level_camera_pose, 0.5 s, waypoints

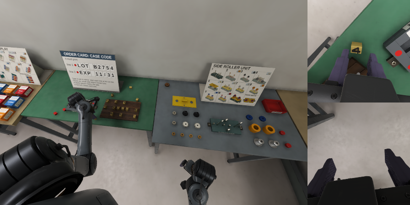R 202 744 5, 0 100 0, 74 0 -67, 94. L -439 756 356, 0 100 0, -46 0 89, 37. Base. Head 42 59. Camera 1666, 0 85 52, 100 0 0
R551686251500600500574500433094 L390689339500600500454500589037 B500500500 E500500

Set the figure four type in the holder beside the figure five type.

R550686251500600500574500433094 L392690338500600500451500587037 E499500
